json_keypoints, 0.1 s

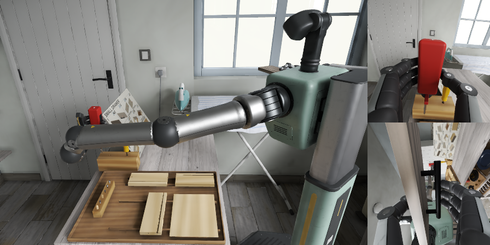R 375 -344 359, 25 97 -1, -1 -1 -100, 47, tips 0 -34 145, 23 31 146, 0 31 146, -23 31 146. L 575 662 288, 78 -62 0, -62 -78 0, 35, tips 0 28 144, 23 -25 147, 0 -25 147, -23 -26 146. Base. Camera -410 935 725, 73 -54 -42, -60 -80 -2
{"right": {"points": [344.5, -460.6, 360.1, 374.9, -344.2, 392.7, 374.5, -344.7, 325.4], "thumb": [0.0, -34.1, 144.7], "index": [23.0, 30.7, 145.9], "middle": [0.0, 30.9, 146.1], "ring": [-23.0, 30.9, 146.3]}, "left": {"points": [481.1, 736.7, 287.2, 557.6, 640.1, 287.8, 592.1, 683.4, 287.8], "thumb": [0.0, 27.6, 144.2], "index": [23.0, -25.2, 146.5], "middle": [0.0, -25.5, 146.7], "ring": [-23.0, -25.9, 146.4]}, "base": [0.0, 0.0, 0.000]}

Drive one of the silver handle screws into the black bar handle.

{"right": {"points": [344.5, -460.7, 360.5, 374.7, -344.4, 385.9, 374.5, -344.7, 333.4], "thumb": [0.0, 2.0, 132.5], "index": [23.0, 9.8, 139.3], "middle": [0.0, 10.1, 140.3], "ring": [-23.0, 9.9, 140.3]}, "left": {"points": [481.2, 736.5, 287.8, 562.3, 645.8, 288.4, 587.5, 677.3, 288.5], "thumb": [0.0, -6.7, 127.0], "index": [23.0, -4.2, 139.5], "middle": [0.0, -4.4, 139.9], "ring": [-23.0, -5.8, 139.6]}, "base": [0.0, 0.0, 0.004]}
